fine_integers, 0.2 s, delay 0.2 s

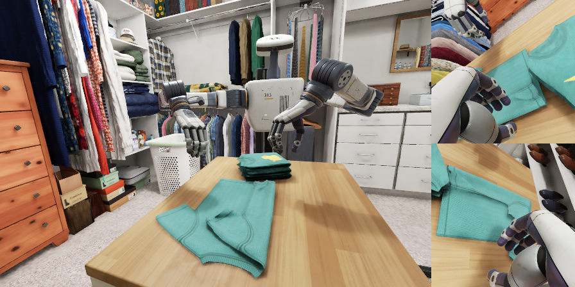R 557 -369 122, 7 -7 -100, 72 69 0, 36, tips 15 21 124, 21 72 125, 4 72 125, -13 73 122, -28 74 109. L 606 -93 133, 7 -1 -100, 12 99 0, 25, tips 15 -27 124, 21 -67 126, 4 -67 126, -12 -68 122, -28 -69 109. Base. Camera 1159 -267 282, -97 -6 -22, -5 100 -5
55684,-36914,12152,11955,28038,-542,3617,1521,2115,12424,2068,7226,12534,416,7237,12512,-1256,7300,12180,-2759,7435,10914,60608,-9316,13346,1880,30681,-64,2477,1461,-2707,12434,2097,-6670,12558,375,-6698,12566,-1245,-6784,12155,-2756,-6944,10931,0,0,0

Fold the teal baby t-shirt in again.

59089,-37715,11918,11957,28029,-544,3629,1535,2102,12423,2065,7232,12532,419,7242,12509,-1254,7306,12177,-2763,7451,10914,59260,-13166,13149,2191,30662,-60,2520,1470,-2666,12438,2095,-6700,12558,377,-6721,12564,-1242,-6806,12152,-2752,-6976,10932,-14,-4,5
